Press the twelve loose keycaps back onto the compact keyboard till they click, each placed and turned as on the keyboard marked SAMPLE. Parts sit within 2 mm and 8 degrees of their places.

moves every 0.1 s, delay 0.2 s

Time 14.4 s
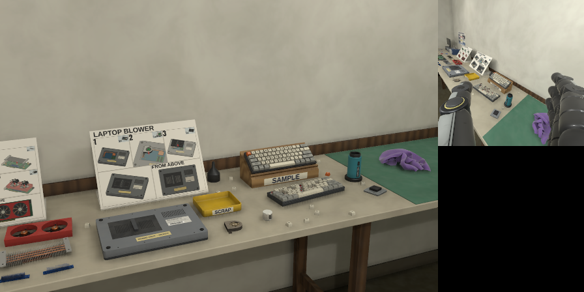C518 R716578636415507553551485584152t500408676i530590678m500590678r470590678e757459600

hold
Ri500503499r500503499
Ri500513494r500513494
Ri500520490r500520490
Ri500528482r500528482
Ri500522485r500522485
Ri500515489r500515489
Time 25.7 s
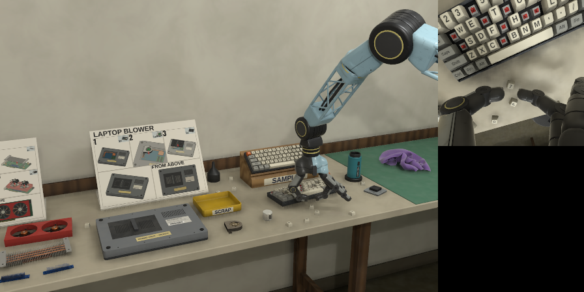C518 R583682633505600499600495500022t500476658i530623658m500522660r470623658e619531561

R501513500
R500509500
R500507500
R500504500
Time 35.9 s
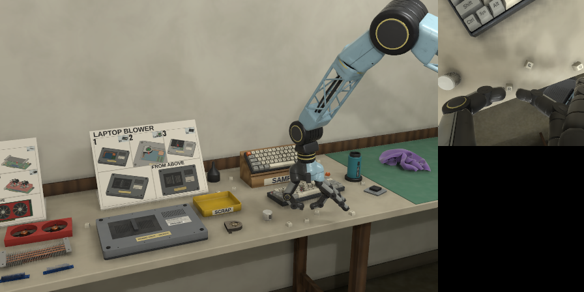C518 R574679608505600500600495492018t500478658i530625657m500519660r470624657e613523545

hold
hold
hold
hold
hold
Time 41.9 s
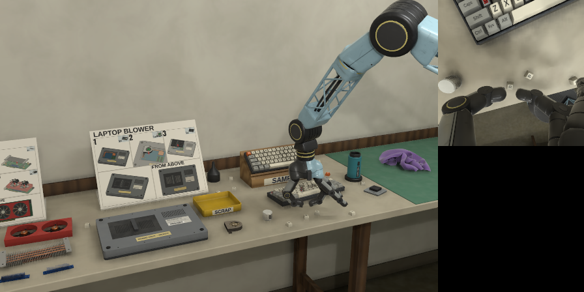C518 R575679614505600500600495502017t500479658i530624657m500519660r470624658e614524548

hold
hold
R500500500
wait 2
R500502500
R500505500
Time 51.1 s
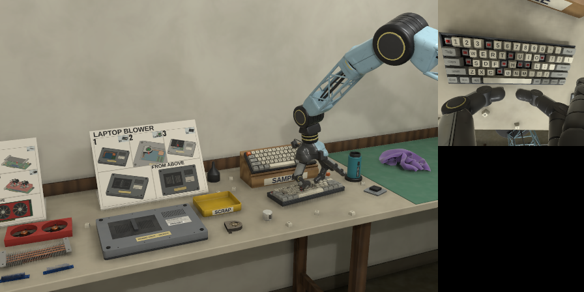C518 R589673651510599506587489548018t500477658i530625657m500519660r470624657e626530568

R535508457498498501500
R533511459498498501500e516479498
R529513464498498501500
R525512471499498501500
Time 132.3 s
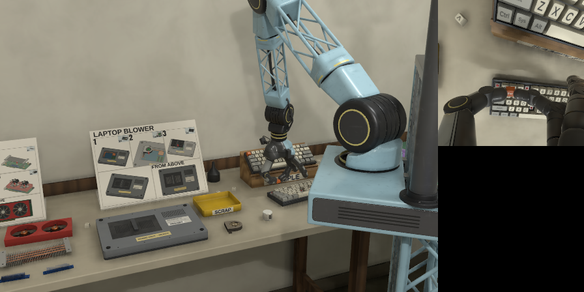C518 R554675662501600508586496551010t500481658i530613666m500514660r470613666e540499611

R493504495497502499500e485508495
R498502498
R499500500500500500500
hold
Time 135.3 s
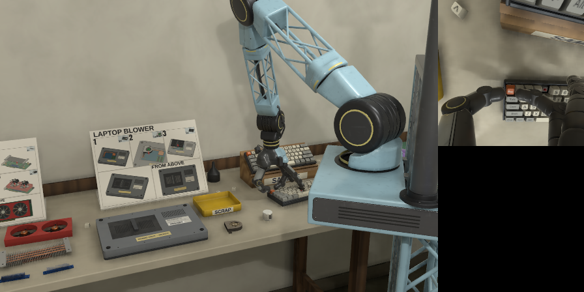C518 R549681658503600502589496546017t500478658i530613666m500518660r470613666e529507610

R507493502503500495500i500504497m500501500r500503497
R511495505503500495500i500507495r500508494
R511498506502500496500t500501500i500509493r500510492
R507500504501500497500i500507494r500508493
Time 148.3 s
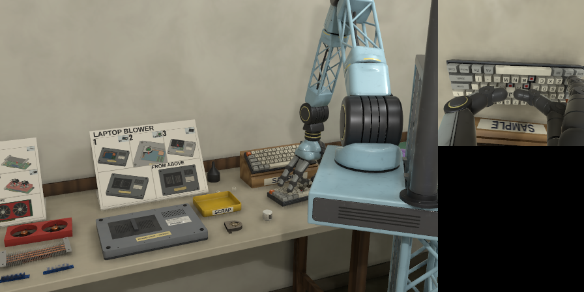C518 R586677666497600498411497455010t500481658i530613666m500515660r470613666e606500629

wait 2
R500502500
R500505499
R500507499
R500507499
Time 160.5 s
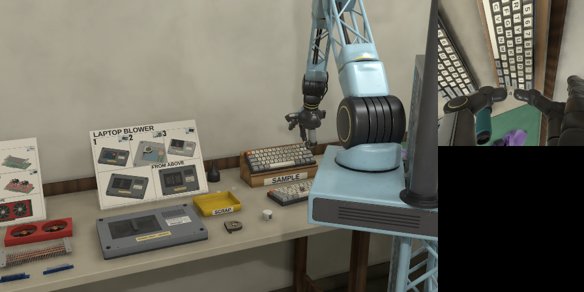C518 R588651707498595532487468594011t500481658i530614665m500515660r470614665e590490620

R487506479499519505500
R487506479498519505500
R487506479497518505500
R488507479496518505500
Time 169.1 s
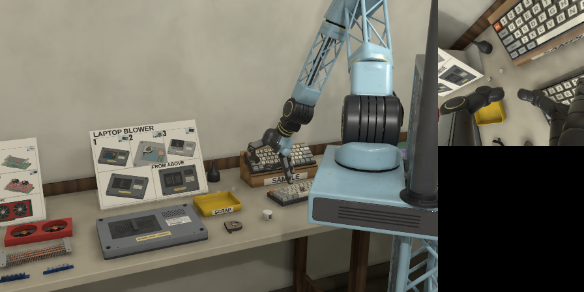C518 R538656665455583534587549493023t500476658i530625657m500522660r470623659e615494622

R481511510488505497500
R482512509490505495500
R485511508492504494500
R489510506495503492500
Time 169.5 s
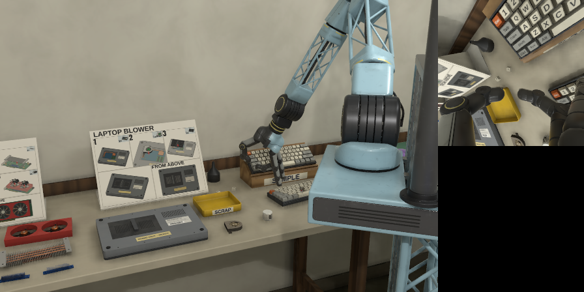C518 R530659669454586521584550478023t500476658i530625657m500522660r470623659e615500627

R490509506496503491500
R489508505496504491500
R490509505497504492500
R491509505498503491500
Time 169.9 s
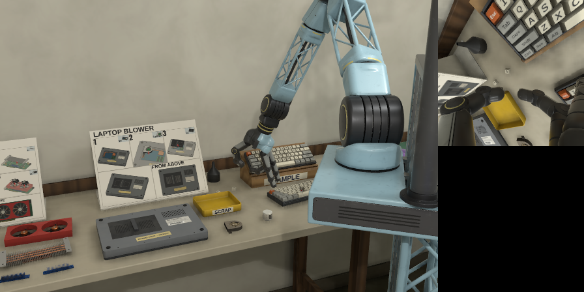C518 R524664672464592514587539469023t500476658i530625657m500522660r470623659e595499628

R491510505498502491500
R490509504498503491500
R492510504499503491500
R491510505499503490500
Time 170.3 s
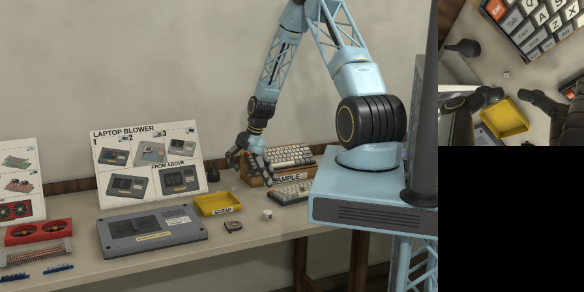C518 R521668674475596511589527463023t500476658i530625657m500522660r470623659e574499626

R491510504499503490500
R490510505499503490500
R491511505499503489500
R490512505499504487500
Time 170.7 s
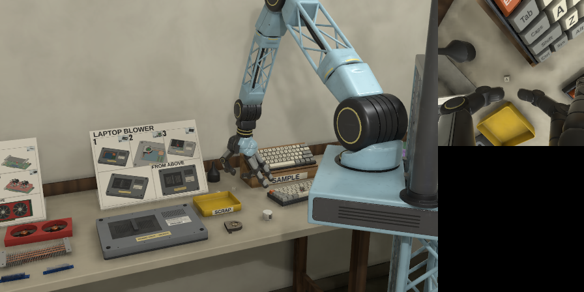C518 R517673675488599510590515459023t500476658i530625657m500522660r470623659e553502621

R489512504500504488500
R491508503500502491500
R496504502500501494500
hold
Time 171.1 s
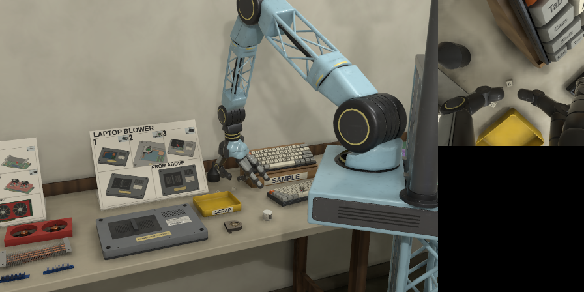C518 R513679678506599508589498454023t500476658i530625657m500522660r470623659e529512614

R499501500
hold
hold
hold
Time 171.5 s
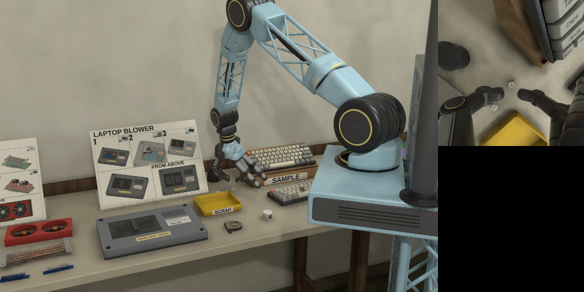C518 R512679678510599508588495453023t500476658i530625657m500522660r470623659e527513613

hold
hold
R501502500
R501505500
R502510500
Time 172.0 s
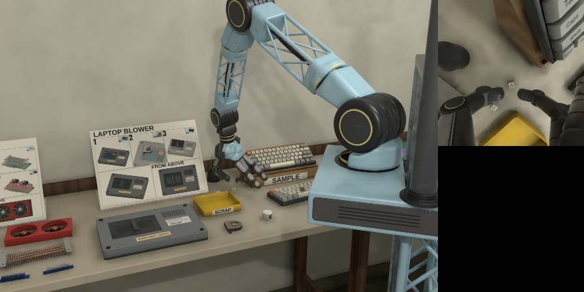C518 R513679678510599508588495454023t500476658i530625657m500522660r470623659e527513613

R502515500
R502516499
R501515499
R501511500
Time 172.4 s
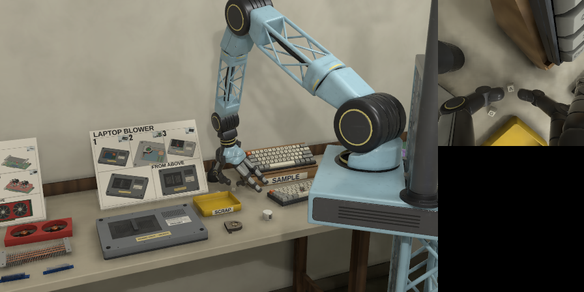C518 R513684678510599508588495453023t500476658i530625657m500522660r470623659e526516614

R501507500
R500502500
hold
Rt500501500m500498500r500502498
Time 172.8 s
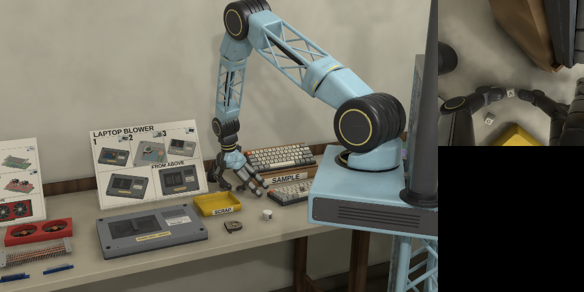C518 R514688678510599508588495453023t500476658i530625657m500522660r470623659e525519616

Rt500505500m500495500
Rm500495500
Rm500495500
Rt500503500m500495500
Rt500503500m500495500
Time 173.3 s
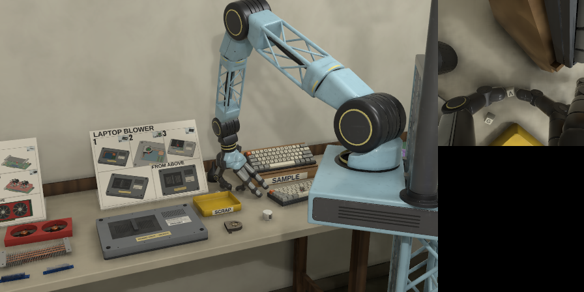C518 R514688678510599508588495453016t500479658i530625657m500519660r470622659e525519616

Rt500499500m500499500
Rt500500499i500496503m500498498r500501499
Ri500494505r500499501
Rt500502499i500493506m500496498r500498502
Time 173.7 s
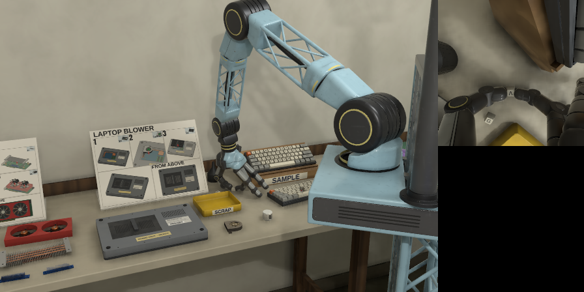C518 R514688678510599508588495453011t500481658i530625657m500515661r470622659e525519616

Ri500494505m500497499r500498502
Ri500494505
Rr500498501
Ri500497502
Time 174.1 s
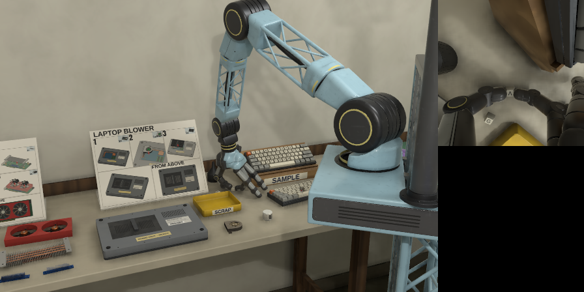C518 R514688678510599508588495453011t500480658i530618662m500515660r470620661e525519616

R500497500
R500492500
R502483500501498499500
R504474501503495498500
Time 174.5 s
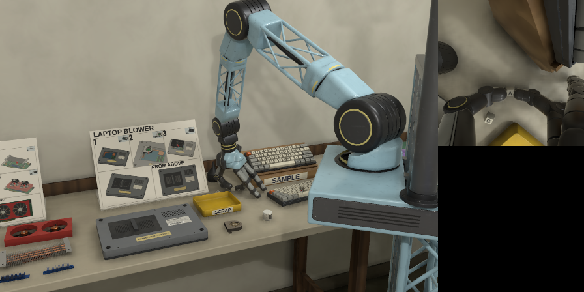C518 R514688678510599508588495453011t500480658i530613666m500515660r470615665e525519616

R506469502505491496500
R508467503506487493500
R510468503507485492500
R510469503507484491500
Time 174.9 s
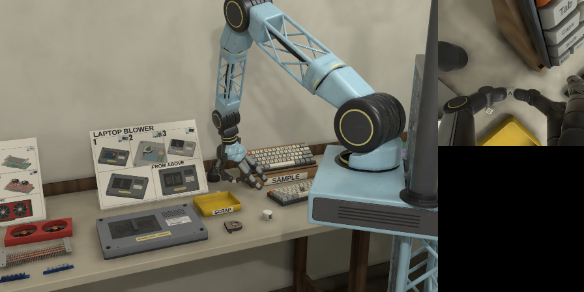C518 R515678679512598513591494460011t500480658i530613666m500515660r470613667e525512610

R511472504507484490500
R510475504506484490500
R510479503505485490500
R511482503505485489500
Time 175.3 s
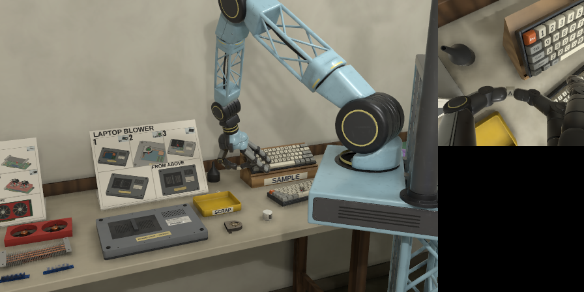C518 R520665681519595526597486481011t500480658i530613666m500515660r470613667e520504597

R511487503505485488500
R510490503504485488500
R511492503503485487500
R511493504502485487500
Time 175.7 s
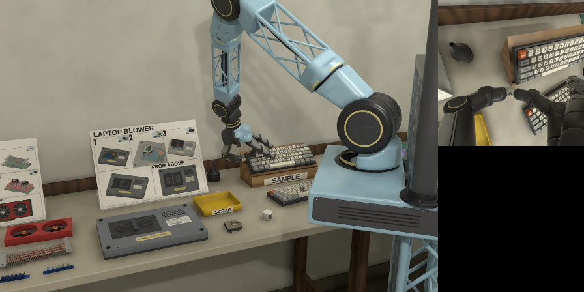C518 R525657682525589538596472502011t500480658i530613666m500515660r470613667e514503587

R510494503501486487500e483510485
R511494503500486487500e484510486
R511494503500486486500e485511487
R510494502499487486500e486510488
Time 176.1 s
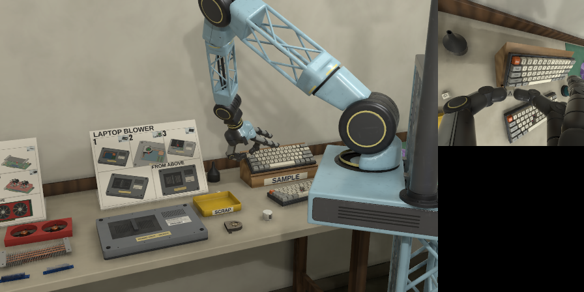C518 R529654684531583547587456522011t500480658i530613666m500515660r470613667e507506580

R511494502498487486500
R511494502497487486500
R510495502496488486500
R510495502495489486500
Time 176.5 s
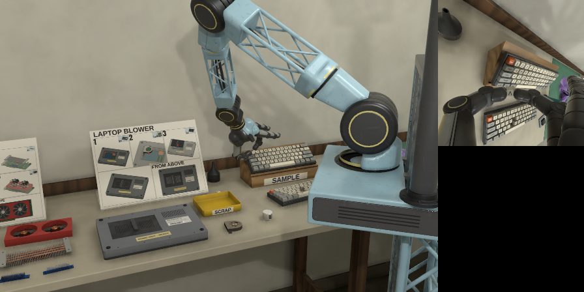C518 R534651686536577552570440540011t500480658i530613666m500515660r470613667e502509575

R511496502494489486500
R511496501493489487500
R510496501492489487500
R510496501491489487500
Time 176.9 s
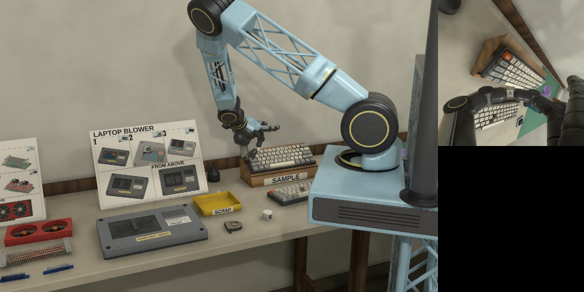C518 R539649687542573554548432555011t500480658i530613666m500515660r470613667e500511574

R510496500491490487500
R510496500490490487500e514491513
R510496499489490488500
R510496500488491489500t500502499i500499500m500498500r500505496
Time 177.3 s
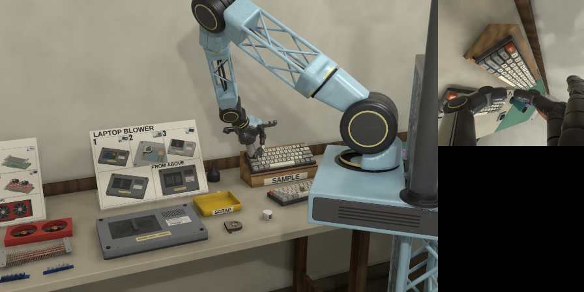C518 R543648687547571552524432570011t500480658i530613666m500515660r470613667e503509577

R510497499488491489500
R509497499488491490500
R508496499488492491500
R507496499490494492500
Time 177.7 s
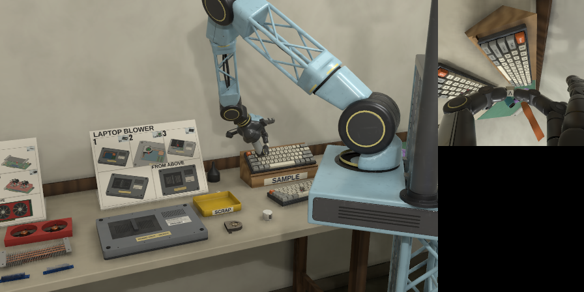C518 R548646687552570548502443582011t500480658i530612666m500515660r470613667e511504584

R505498499493496495500
R502499499495497497500
hold
hold
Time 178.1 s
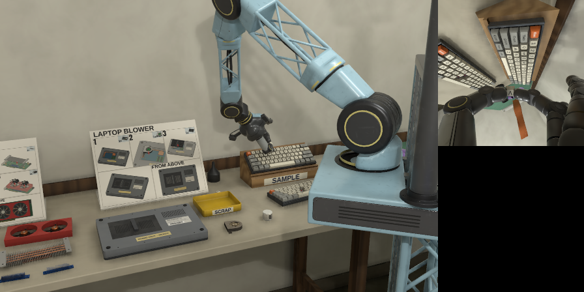C518 R550645686556571543487456589010t500481658i530612666m500515661r470613666e517501589

hold
hold
R501500499499499500500
R502499499497498498500
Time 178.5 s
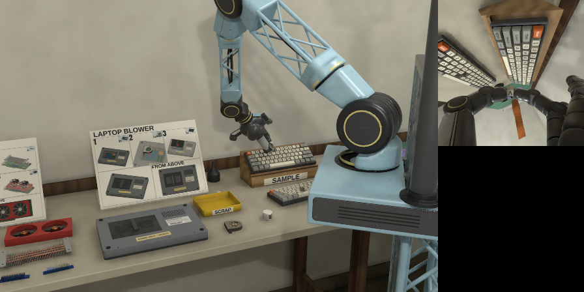C518 R551644686556571542486458589010t500481658i530612666m500515661r470613666e517501589

R504498499494496496500
R506498498490494495500
R509497498487492494500
R509496497485491494500
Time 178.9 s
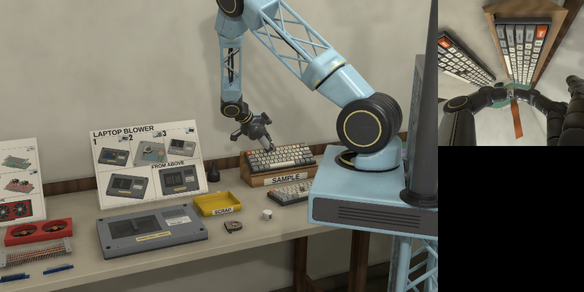C518 R551644686557571541482462591010t500481658i530612666m500515661r470613666e519500590

R508495496485491494500
R509495496484491494500
R509496496484491495500
R509496495484491496500
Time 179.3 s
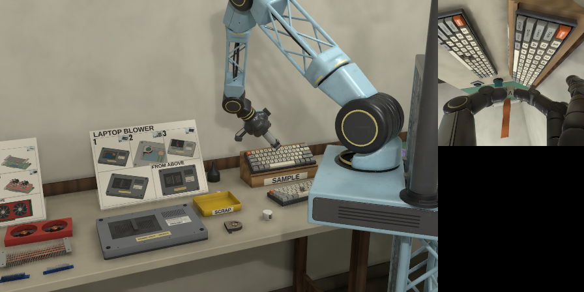C518 R555643684559573534467483593010t500481658i530612666m500515661r470613666e527496595

R509496494484490497500
R508496494484490498500
R508497494484490500500
R509499494484490500500
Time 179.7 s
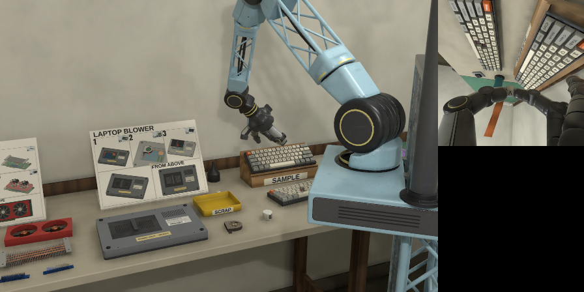C518 R559641682560576525453508588010t500481658i530612666m500515661r470613666e536493600

R509502493484489501500e526495512
R508505493485489502500e525496512
R508507492485489503500e524497511
R508508492485488503500e523498511
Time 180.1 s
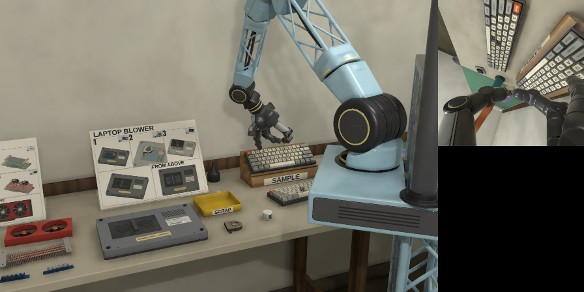C518 R562640679557581516440528575010t500481658i530612666m500515661r470613666e546490604

R508508492486488504500
R509509491487488505500
R509510490488487506500
R508511491488487507500
